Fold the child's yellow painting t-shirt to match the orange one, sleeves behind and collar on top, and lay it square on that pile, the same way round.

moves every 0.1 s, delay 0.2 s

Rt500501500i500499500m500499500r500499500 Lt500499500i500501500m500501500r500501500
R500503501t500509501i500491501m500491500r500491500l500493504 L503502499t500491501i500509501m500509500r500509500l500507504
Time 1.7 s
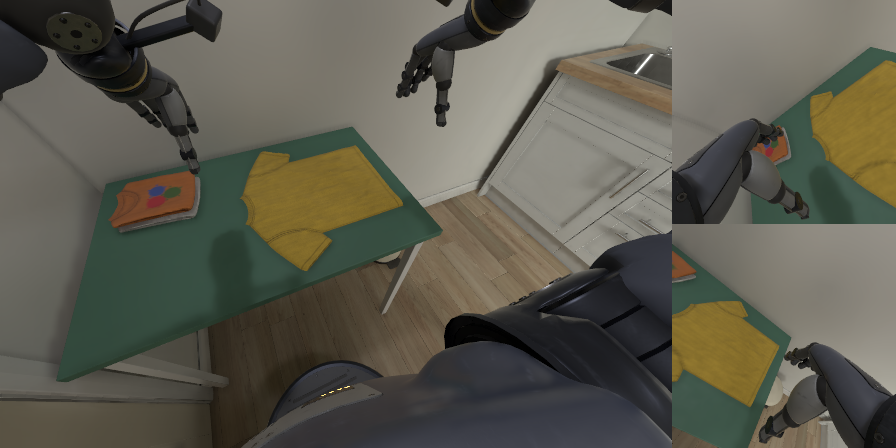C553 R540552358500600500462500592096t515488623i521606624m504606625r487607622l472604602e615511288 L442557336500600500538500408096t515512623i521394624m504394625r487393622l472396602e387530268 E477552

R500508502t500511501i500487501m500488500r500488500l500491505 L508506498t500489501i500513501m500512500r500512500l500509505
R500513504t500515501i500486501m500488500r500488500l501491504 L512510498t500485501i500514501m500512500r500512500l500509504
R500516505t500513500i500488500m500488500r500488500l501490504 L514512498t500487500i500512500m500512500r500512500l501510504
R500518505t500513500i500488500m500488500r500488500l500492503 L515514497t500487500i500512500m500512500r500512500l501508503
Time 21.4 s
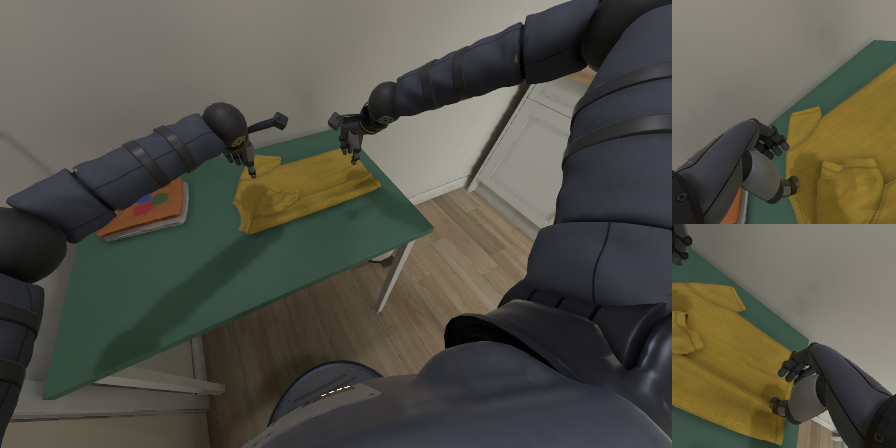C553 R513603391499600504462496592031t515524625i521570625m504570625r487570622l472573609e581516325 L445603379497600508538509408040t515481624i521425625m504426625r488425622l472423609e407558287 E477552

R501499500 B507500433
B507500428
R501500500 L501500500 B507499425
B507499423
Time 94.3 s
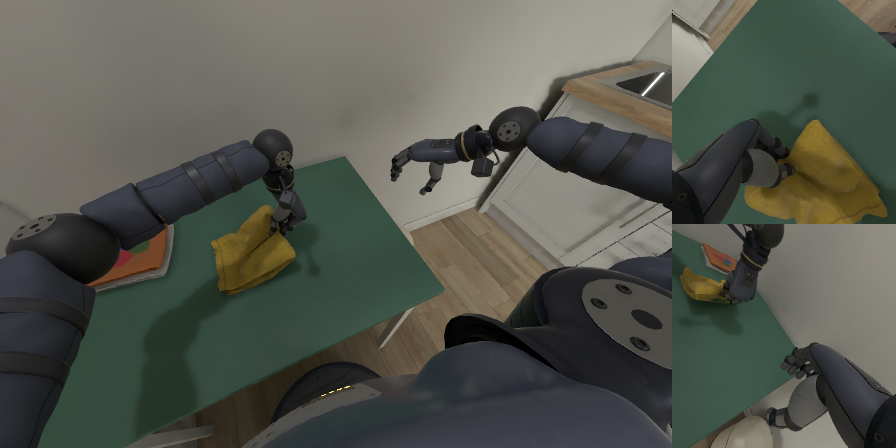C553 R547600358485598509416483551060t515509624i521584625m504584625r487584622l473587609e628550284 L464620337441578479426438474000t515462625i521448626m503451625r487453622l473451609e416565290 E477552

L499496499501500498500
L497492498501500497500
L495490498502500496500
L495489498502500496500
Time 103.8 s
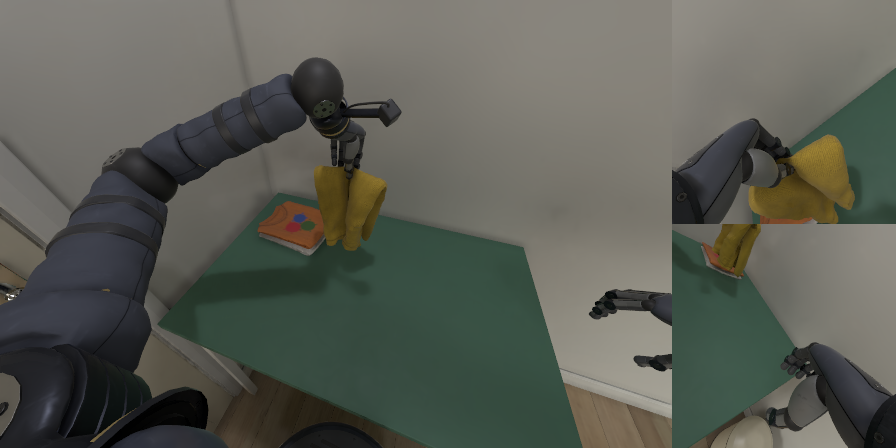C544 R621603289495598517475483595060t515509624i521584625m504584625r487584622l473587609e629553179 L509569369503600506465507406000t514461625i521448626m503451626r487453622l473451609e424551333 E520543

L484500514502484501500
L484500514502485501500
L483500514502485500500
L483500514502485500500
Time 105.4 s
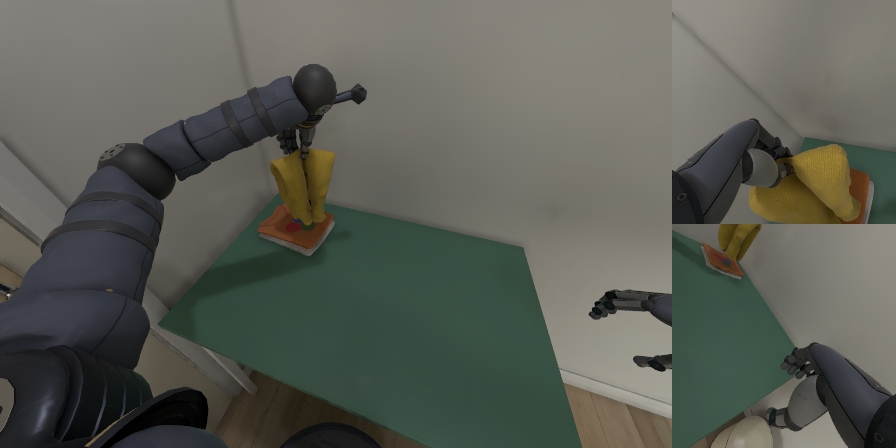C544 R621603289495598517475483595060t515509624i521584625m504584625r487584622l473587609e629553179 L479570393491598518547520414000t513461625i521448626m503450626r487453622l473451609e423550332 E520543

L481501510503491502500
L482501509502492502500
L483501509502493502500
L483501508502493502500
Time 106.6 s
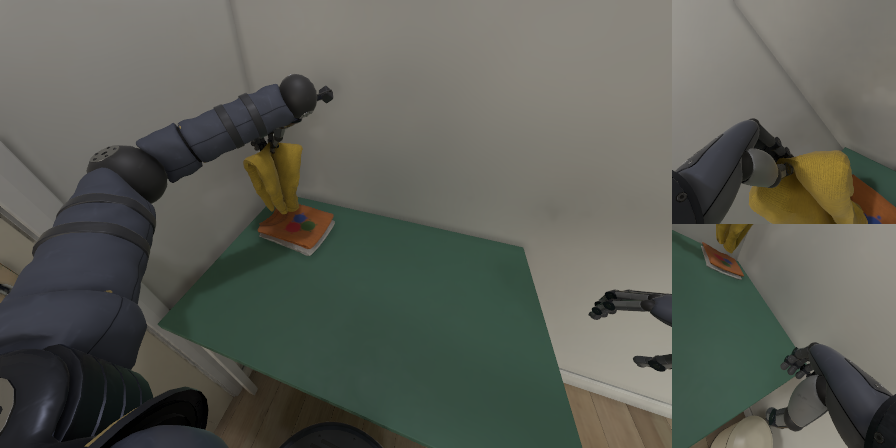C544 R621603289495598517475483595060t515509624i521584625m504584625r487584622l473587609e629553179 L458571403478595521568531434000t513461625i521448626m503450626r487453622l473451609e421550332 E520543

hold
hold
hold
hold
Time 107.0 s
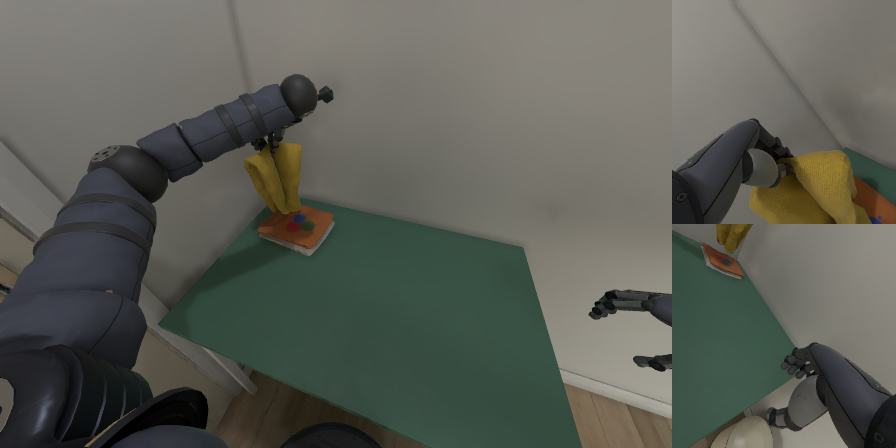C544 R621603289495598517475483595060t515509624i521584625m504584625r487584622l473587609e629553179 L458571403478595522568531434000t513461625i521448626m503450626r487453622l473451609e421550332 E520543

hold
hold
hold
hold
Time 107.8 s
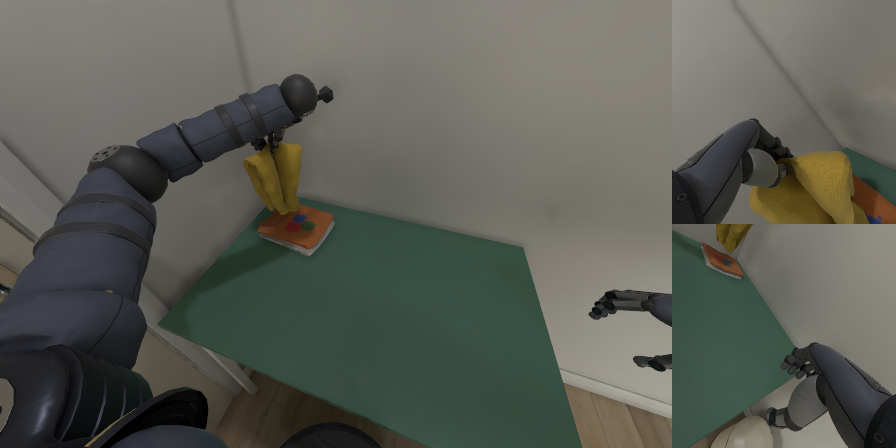C544 R621603289495598517475483595060t515509624i521584625m504584625r487584622l473587609e629553179 L458571403478595522568531434000t513461625i521448626m503450626r487453622l473451609e421550332 E520543

hold
hold
hold
hold
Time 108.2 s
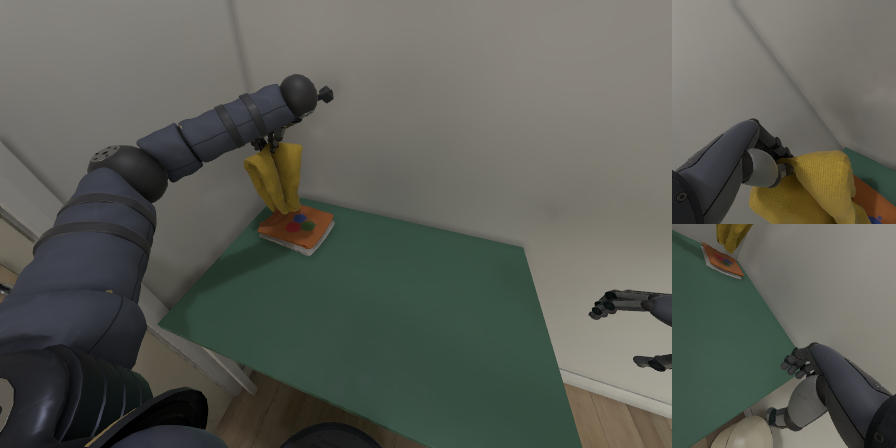C544 R621603289495598517475483595060t515509624i521584625m504584625r487584622l473587609e629553179 L458571403478595522568531434000t513461625i521448626m503450626r487453622l473451609e421550332 E520543

hold
hold
hold
L498500500501499501500
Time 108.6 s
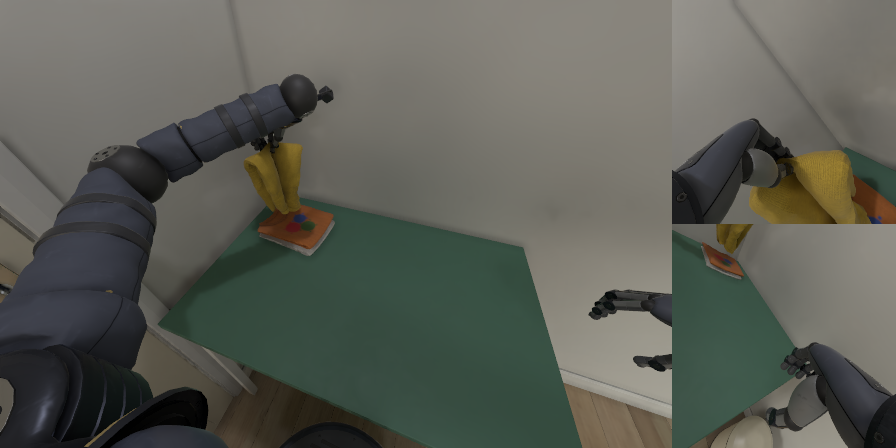C544 R621603289495598517475483595060t515509624i521584625m504584625r487584622l473587609e629553179 L458571403478595522568531433000t513461625i521448626m503450626r487453622l473451609e421550332 E520543

L496499501502498502500
L494499502502497502500
L494499502502496502500
L494500502502496503500
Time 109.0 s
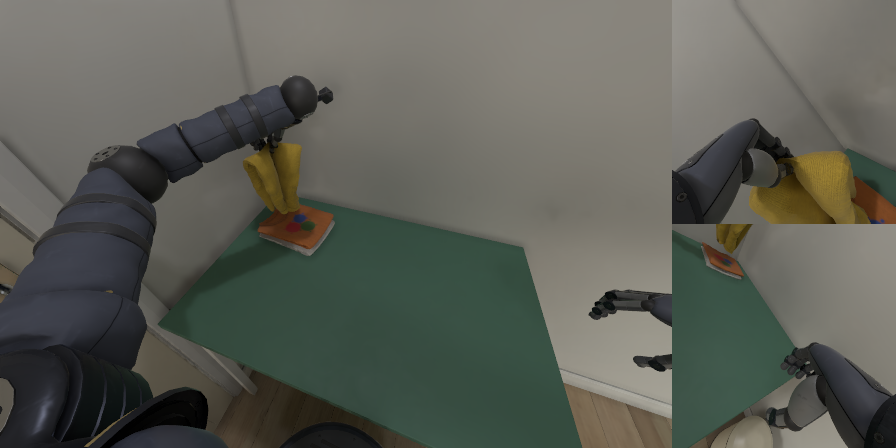C544 R621603289495598517475483595060t515509624i521584625m504584625r487584622l473587609e629553179 L457571404476594523569533435000t513461625i521448626m503450626r487453622l473451609e421550332 E520543

L493500502503496504500t506467484
L492500503503495504500
L492500503503495504500
L492500503503495504500
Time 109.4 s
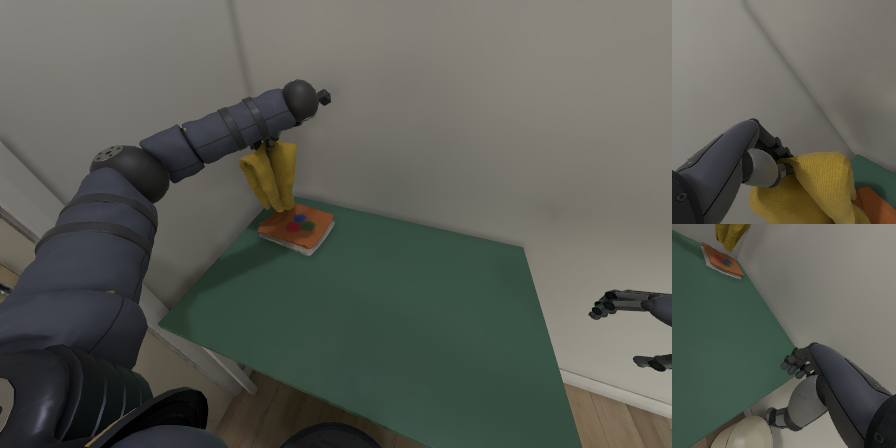C544 R621603289495598517475483595060t515509624i521584625m504584625r487584622l473587609e629553179 L454571405470592525571539441000t513461625i521448626m503450626r487453622l473451609e422551332 E520543

L492500503503495504500
L492500503503494505500
L492500502504494505500
L493500502504495505500e502495500
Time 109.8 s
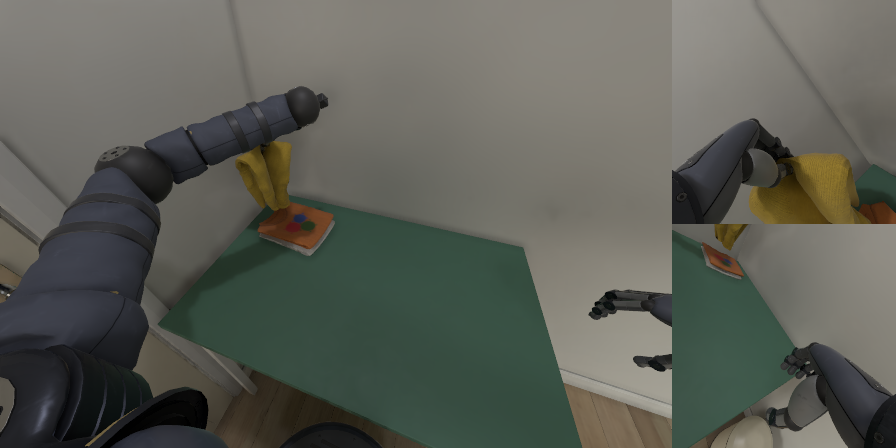C544 R621603289495598517475483595060t515509624i521584625m504584625r487584622l473587609e629553179 L450571406463589526573545449000t513461625i521448626m503450626r487453622l473451609e423551332 E520543

L492501503503495505500e504492501
L493501503503494505500e506490501
L494502503503494505500e507490501
L494502502502495505500e507491501
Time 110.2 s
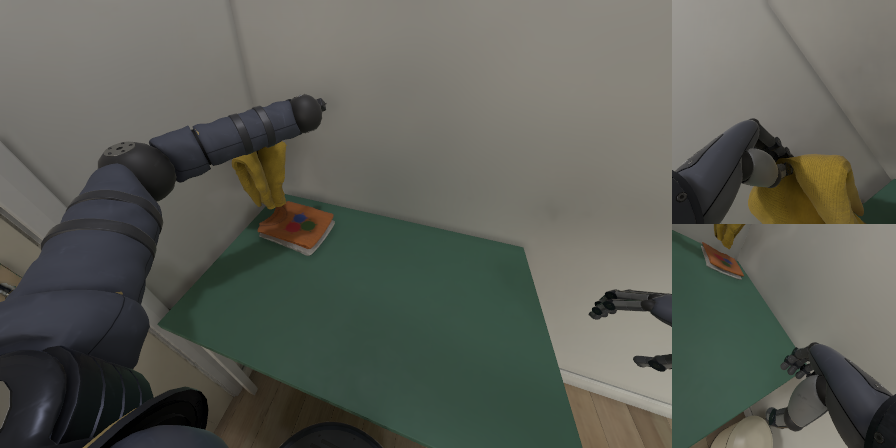C544 R621603289495598517475483595060t515509624i521584625m504584625r487584622l473587609e629553179 L446571408454584527573553457000t513461625i521448626m503450626r487453622l473451609e425548333 E520543

L494502502502496505500e506493501
L495503502502496505500e507494501
L495503502502496504500e507494501
L496503501502496504500e507496501
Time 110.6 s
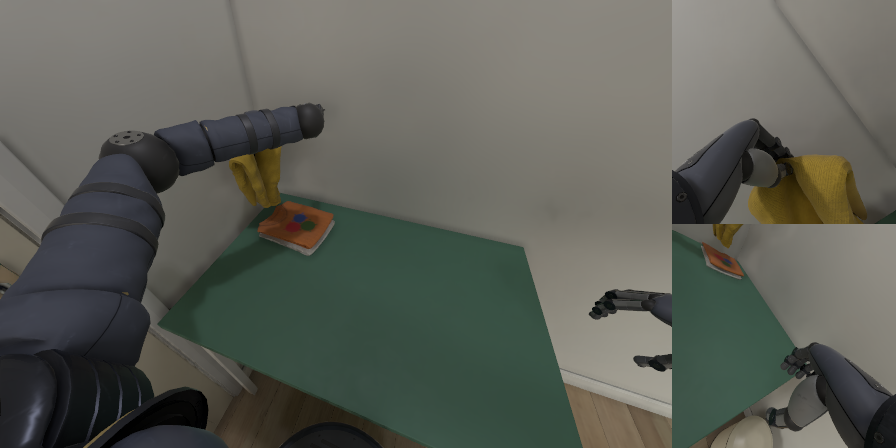C544 R621603289495598517475483595060t515509624i521584625m504584625r487584622l473587609e629553179 L443572409446580527571561465000t513461625i521448626m502450626r487453622l473451609e428545333 E520543

L497502501502497503500e506496501
L498501501502497503500
L497501501501498503500
L498501500501499502500
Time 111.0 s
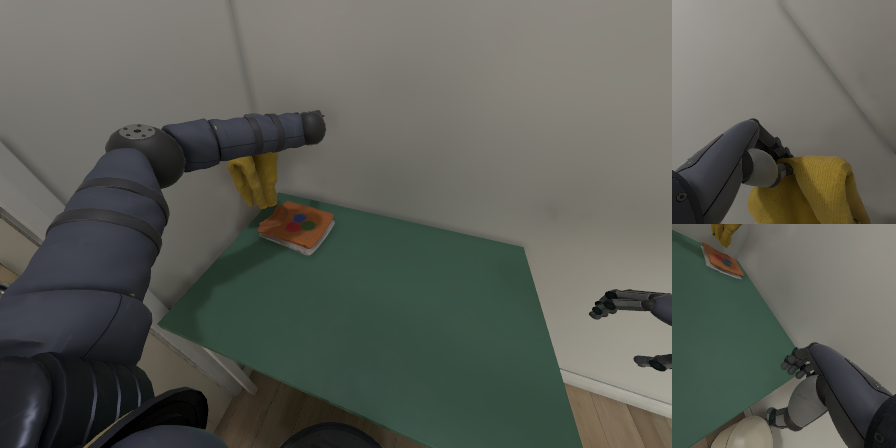C544 R621603289495598517475483595060t515509624i521584625m504584625r487584622l473587609e629553179 L442573410440576526570565470000t513461625i521448626m502450626r487453622l473451609e431543334 E520543

L499500500e501498500
L500500500e502496500
hold
hold
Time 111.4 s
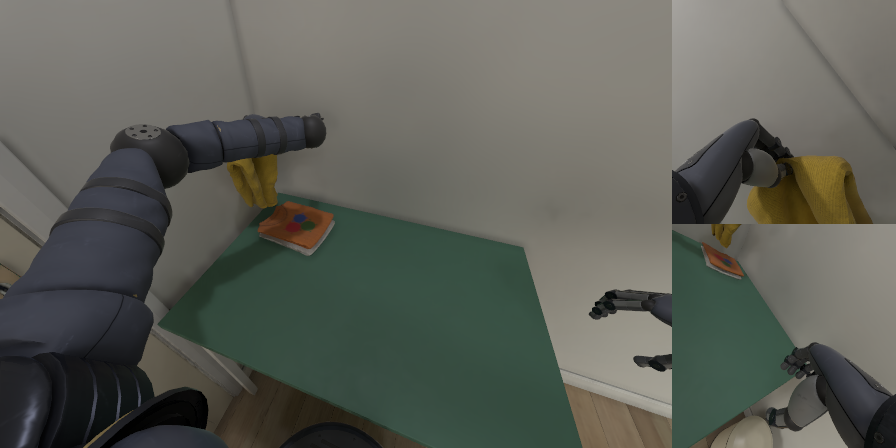C544 R621603288495598517475483595060t515509624i521584625m504584625r487584622l473587609e629553179 L441573410438574526568567472000t513461625i521448626m502450626r487453622l473451609e432543334 E520543

hold
L498503500
L497507501
L497510501499500499500
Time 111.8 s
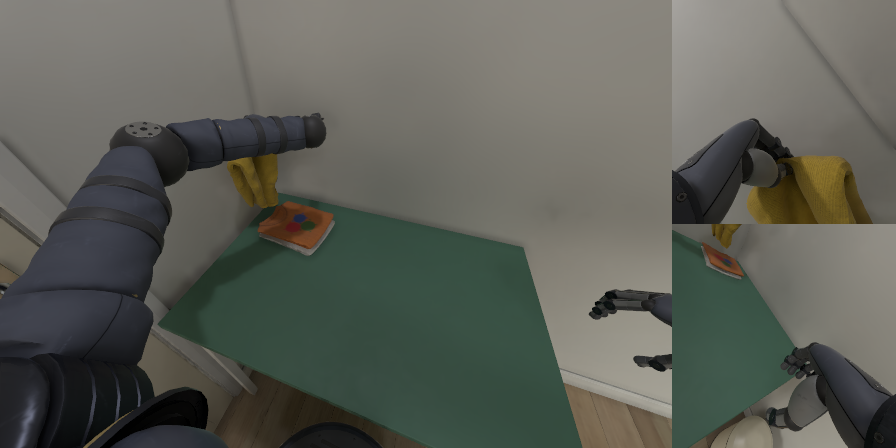C544 R621603289495598517475483595060t515509624i521584625m504584625r487584622l473587609e629553179 L441573410438574526569567472000t513461625i521448626m502450626r487453622l473451609e431543334 E520543

L497511501
L497511500
L498511500
L499511500
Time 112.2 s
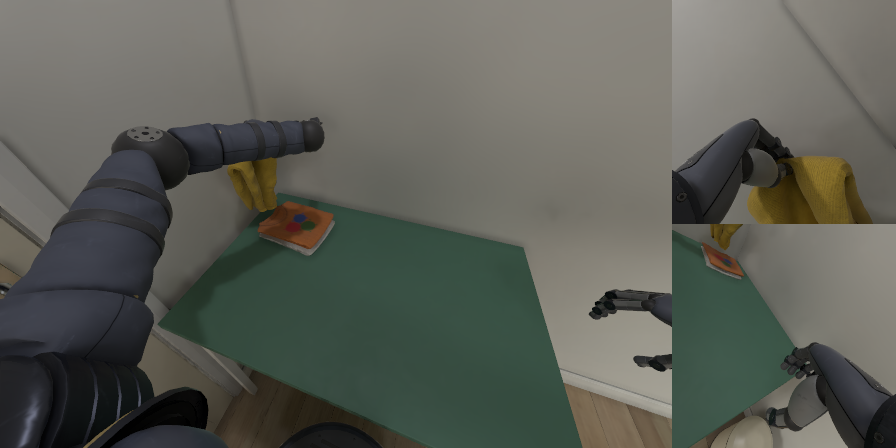C544 R621603289495598517475483595060t515509624i521584625m504584625r487584622l473587609e629553179 L440578410439575525569566471000t513461625i521448626m502450626r487453622l473451609e431545334 E520543

L501511500
L503511499
L506511498
L510511496
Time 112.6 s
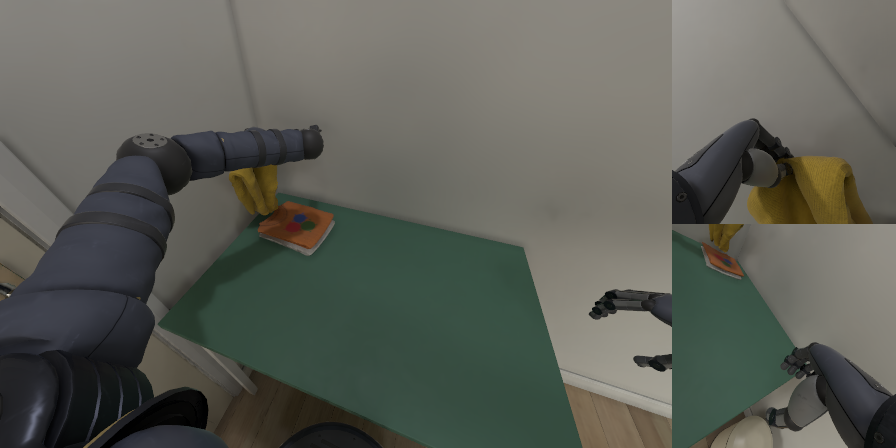C544 R621603289495598517475483595060t515509624i521584625m504584625r487584622l473587609e629553179 L440583410439575525569566471000t513461625i521448626m502450626r487453622l473451609e431548335 E520543

L514511495
L516511494e513501503
L516510493500499500500e515493502
L516509493e516493502
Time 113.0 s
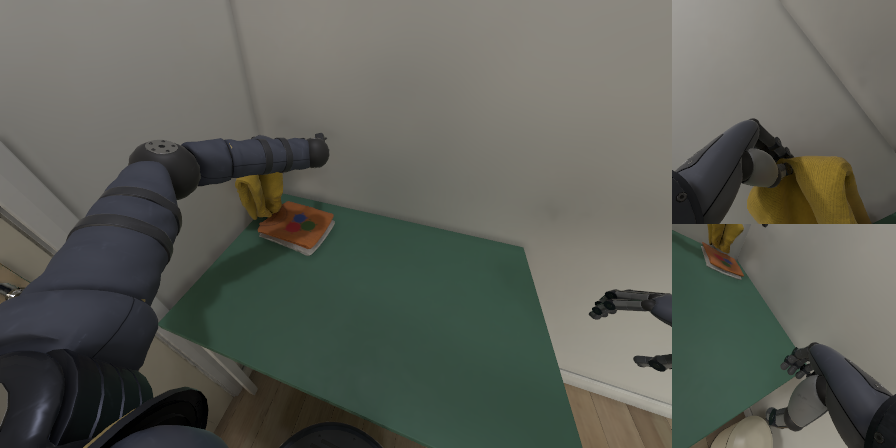C544 R621603289495598517475483595060t515509624i521584625m504584625r487584622l473587609e629553179 L444588408439575525569566471000t513461625i521448626m502450626r487453622l473451609e435550335 E520543

L515509494e516495502
L515509494e515498502
L516508494e515496501
L517509493499500500500e516498501
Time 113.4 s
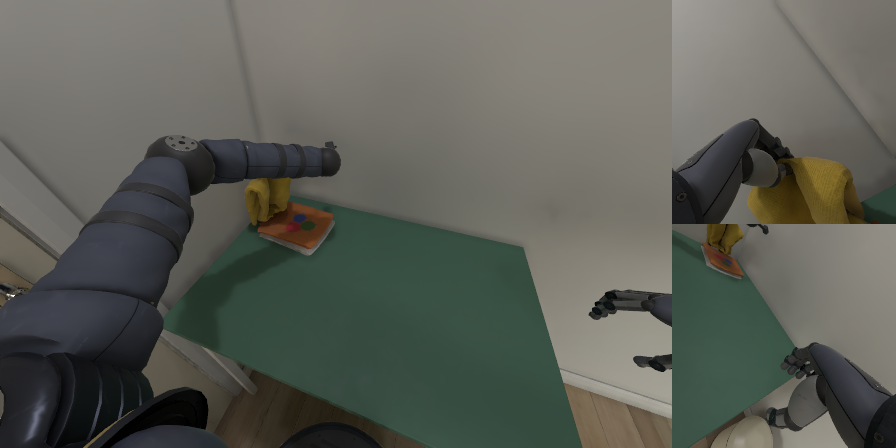C544 R621603289495598517475483595060t515509624i521584625m504584625r487584622l473587609e629553179 L451592406438575525569567472000t513461625i521448626m502450626r487453622l473451609e442548336 E520543

L517508494e517499501
L516509494e517500501
L516509494e515501500
L515509494e515501500
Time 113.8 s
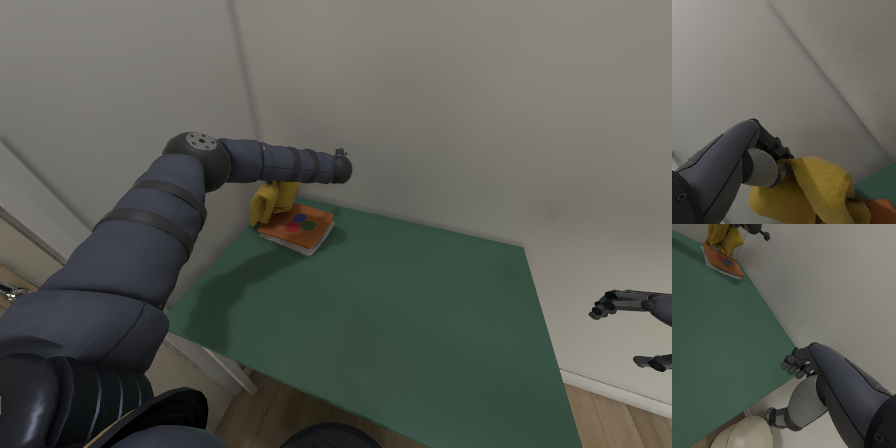C544 R621603289495598517475483595060t515509624i521584625m504584625r487584622l473587609e629553179 L458596403438575525569566472000t513461625i521448626m502450626r487453622l473451609e449547336 E520543

L514510494e514503500
L513510494e513504500
L512511494e511504499
L512510495500501500500e511505500
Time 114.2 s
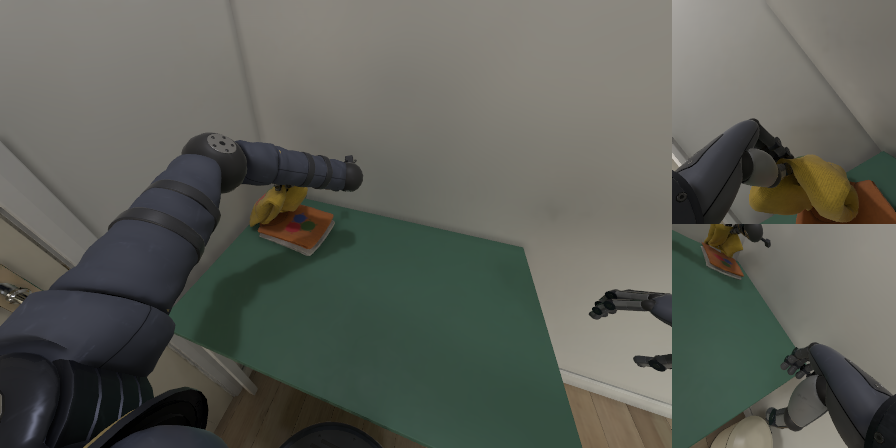C544 R621603289495598517475483595060t515509624i521584625m504584625r487584622l473587609e629553179 L465601400438575525569566471000t513461625i521448626m502450626r487453622l473451609e455549336 E520543

L511510496e509505499
L511510496e509507499
L510510496e510507499
L509508496e510504499
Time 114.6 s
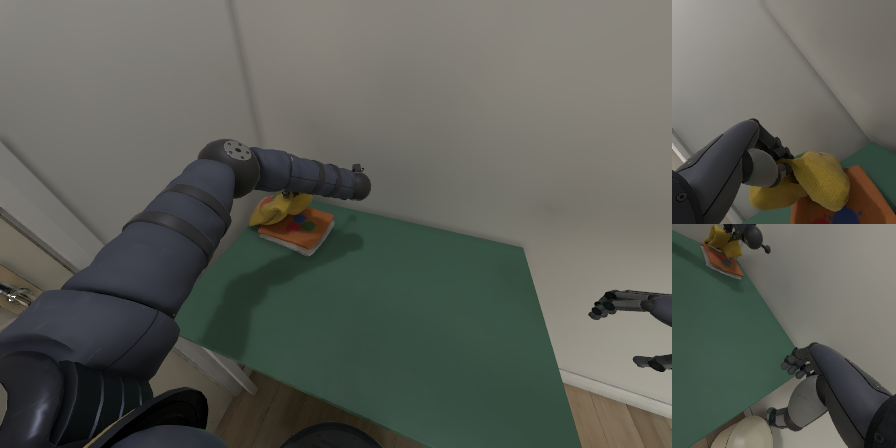C544 R621603289495598517475483595060t515509624i521584625m504584625r487584622l473587609e629553179 L470605398439575525569566471000t513461625i521448626m502450626r487453622l473451609e460551336 E520543

L508508497
L507508497500501500500
L506508497
L506506498
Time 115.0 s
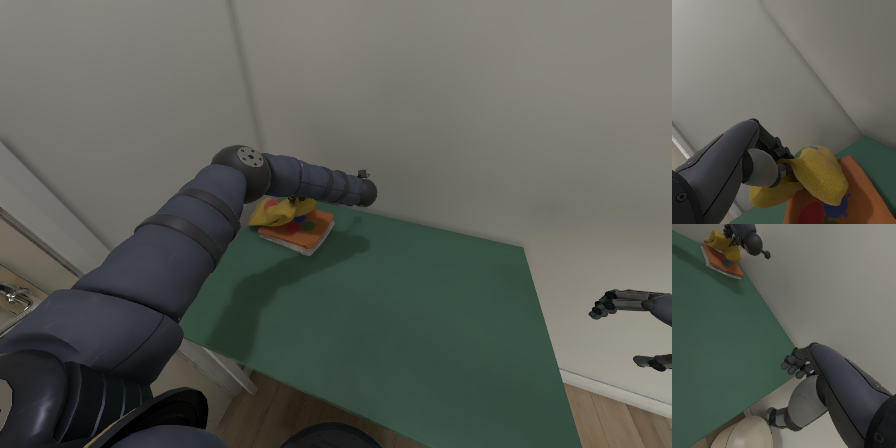C544 R621603289495598517475483595060t515509624i521584625m504584625r487584622l473587609e629553179 L474609396439575525569566471000t513461625i521448626m502450626r487453622l473451609e463554336 E520543

L505506498
hold
hold
hold
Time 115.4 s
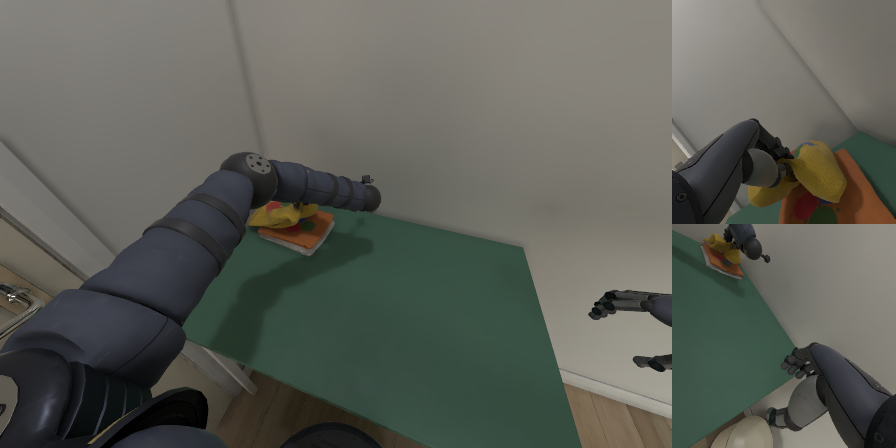C544 R621603289495598517475483595060t515509624i521584625m504584625r487584622l473587609e629553179 L476612395439575526568566470000t513461625i521448626m502450626r487453622l473451609e465556335 E520543

L501502499
L503505499
L504507499
L504507499
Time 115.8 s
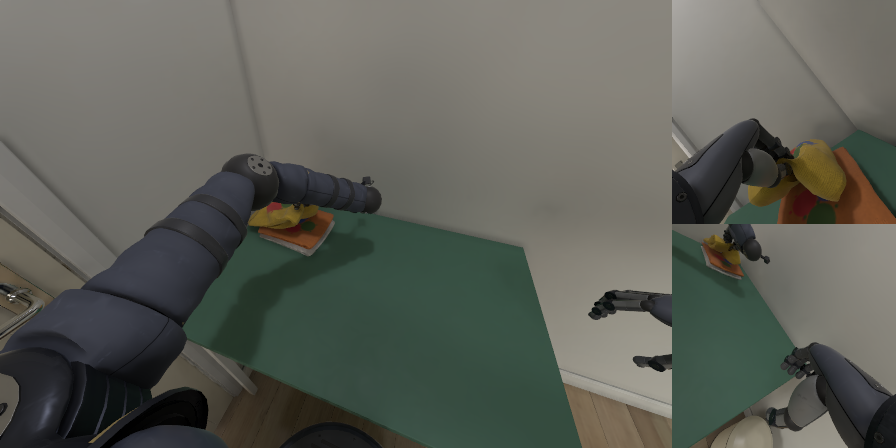C544 R621603289495598517475483595060t515509624i521584625m504584625r487584622l473587609e629553179 L477613395439575526569566470000t513461625i521448626m502450626r487453622l473451609e466556335 E520543

L505508498500500499500
L506509497
L507509497
L507510497
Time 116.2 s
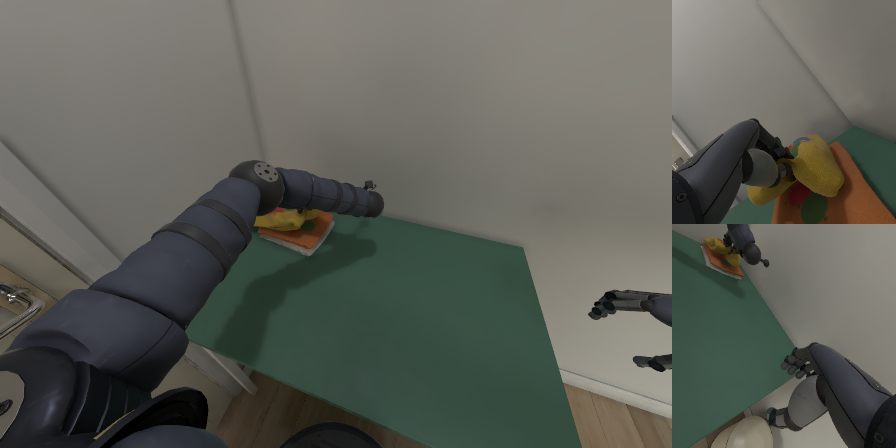C544 R621603289495598517475483595060t515509624i521584625m504584625r487584622l473587609e629553179 L479617394439575526569566470000t513461625i521448626m502450626r487453622l473451609e468559334 E520543

L507510496
L508509496501500499500
L509509496
L509509496
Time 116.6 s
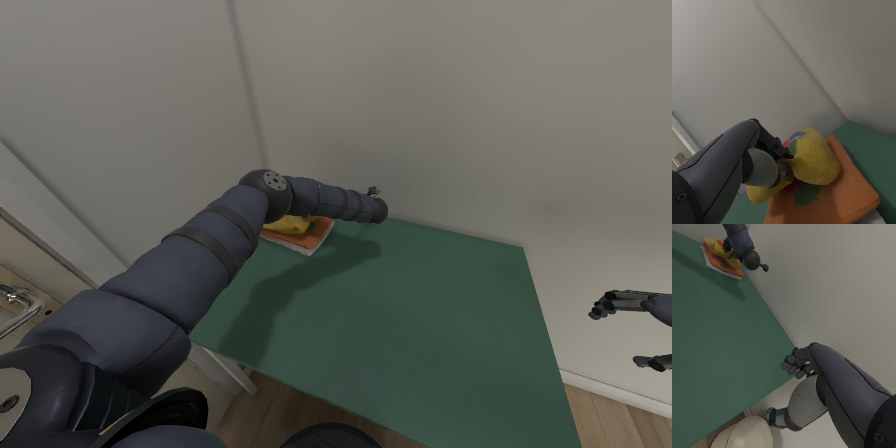C544 R621603289495598517475483595060t515509624i521584625m504584625r487584622l473587609e629553179 L482621393440575526569566470000t513461625i521448626m502450626r487453622l473451609e471563333 E520543

L509508497
L509507496499501499500
L509506496
L509505496
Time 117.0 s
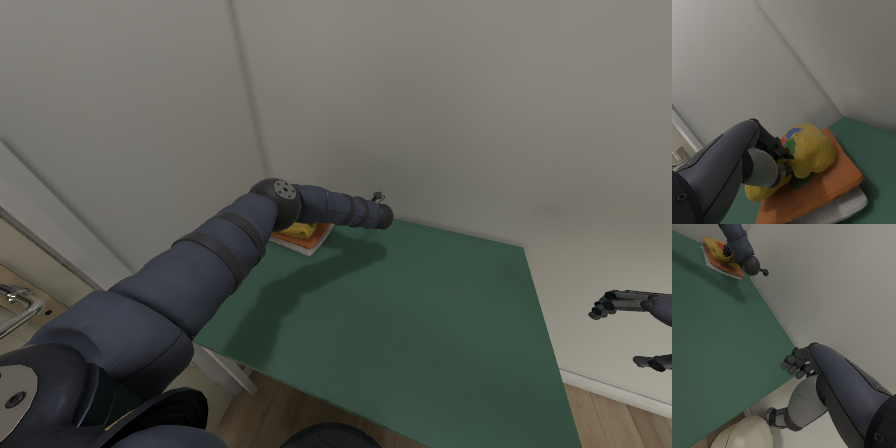C544 R621603289495598517475483595060t515509624i521584625m504584625r487584622l473587609e629553179 L486625391440576526570565470000t513461625i521448626m502450626r487453622l473451609e474566332 E520543

L508505496
L507505496500501499500
L506504497
L505503497
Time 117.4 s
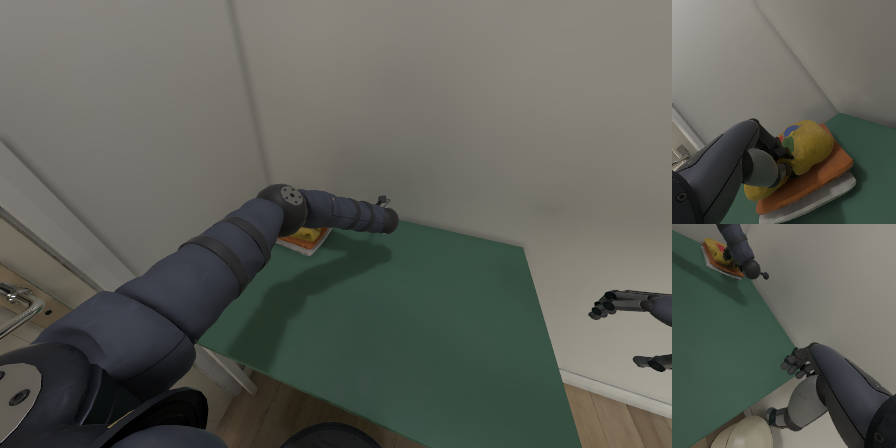C544 R621603289495598517475483595060t515509624i521584625m504584625r487584622l473587609e629553179 L490627389441577526570564469000t513461625i521448626m502450626r487453622l473451609e477568331 E520543

hold
hold
hold
hold
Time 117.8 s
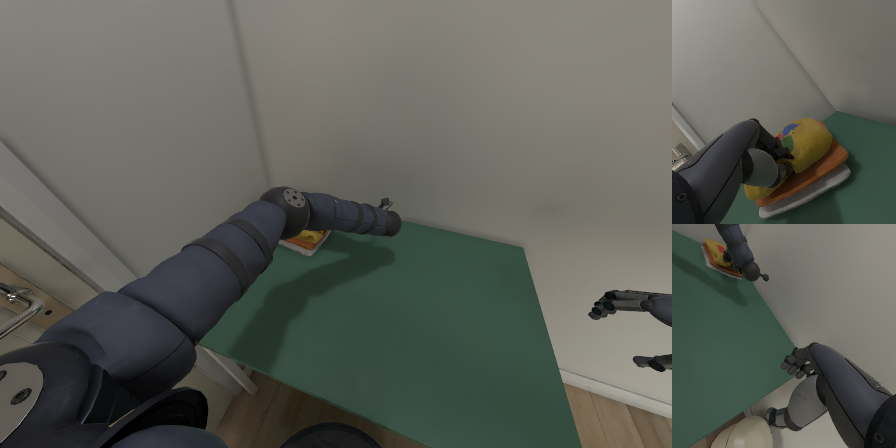C544 R621603289495598517475483595060t515509624i521584625m504584625r487584622l473587609e629553179 L491628389442577527570564469000t513461625i521448626m502450626r487453622l473451609e478569330 E520543

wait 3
Lt505474488i498516493m502505496r500496501l498496501
Lt503496497i500495500m501490500r499483502l497485502
Lt502519500i501483500m500475501r499471502l498477501
Lt503524501i503479500m501480500r500475499l501477499
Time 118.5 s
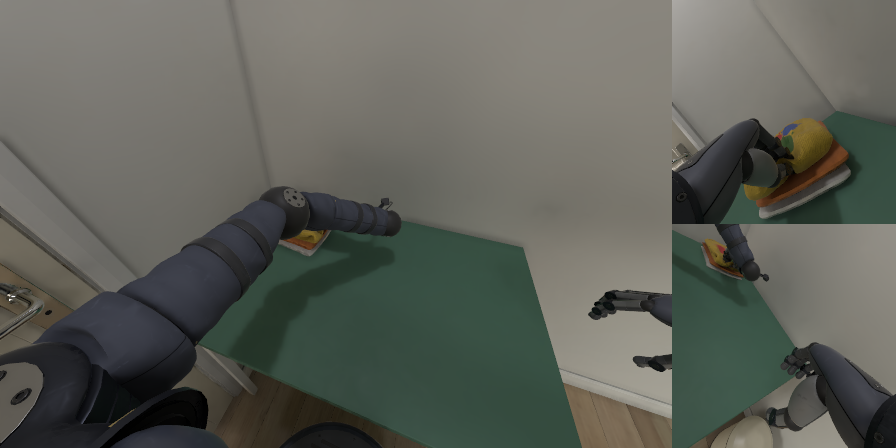C544 R621603289495598517475483595060t515509624i521584625m504584625r487584622l473587609e629553179 L491628389442577527570564469000t512461624i518447626m503449626r487451622l472449610e478569330 E520543

Lt502526501i502481499m501487499r501486498
Lt500511500i500488499m501493499r501495498l502492499
Li500495499l501495499
Lt500499500i500499500
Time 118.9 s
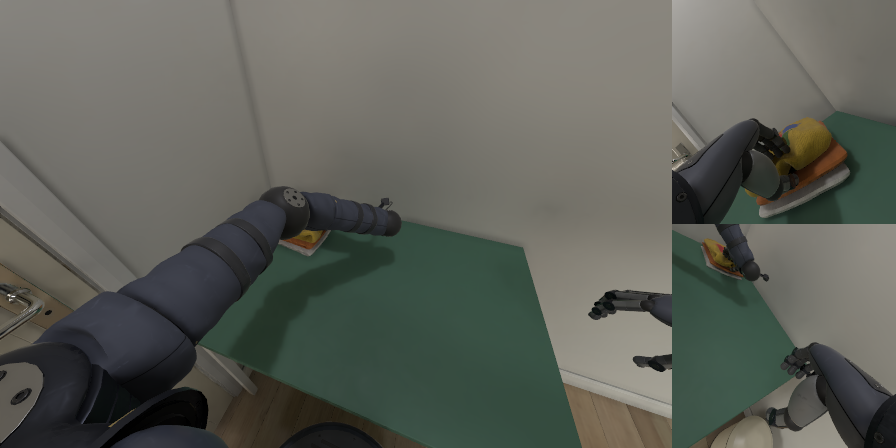C544 R621603289495598517475483595060t515509624i521584625m504584625r487584622l473587609e629553179 L491628389442577527570564469042t515484625i521426626m504427626r487424622l472425610e478569330 E520543

Lt500499500
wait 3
L501499500
L502498500
L502497499
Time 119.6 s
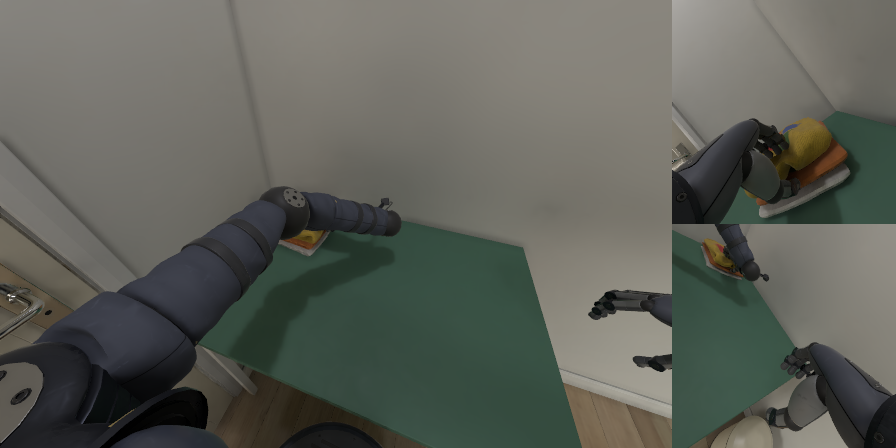C544 R621603289495598517475483595060t515509624i521584625m504584625r487584622l473587609e629553179 L491628389442577527570564469045t515484625i521423626m504423626r487423622l473421609e478569330 E520543

L502497499
L503497499
L504498499
L505498498
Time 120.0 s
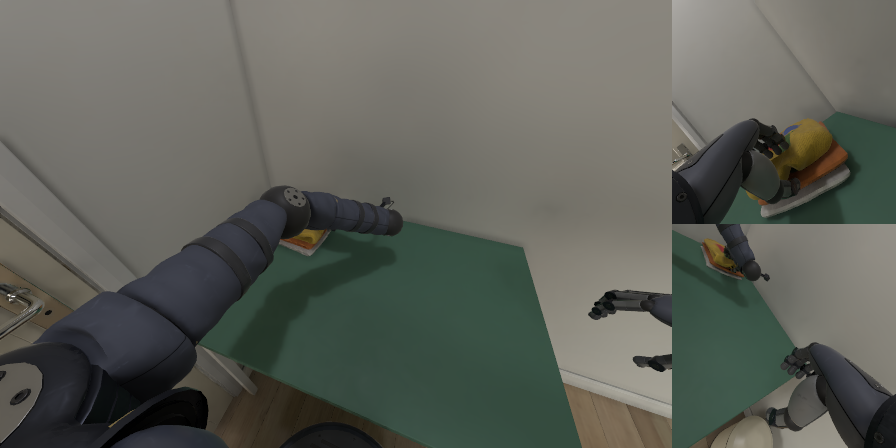C544 R621603289495598517475483595060t515509624i521584625m504584625r487584622l473587609e629553179 L492627388442577527570564469045t515484625i521423626m504423626r487423622l473421609e478568330 E520543

L505499498e505497498
L505499498499500499500
L506498497
L506498497
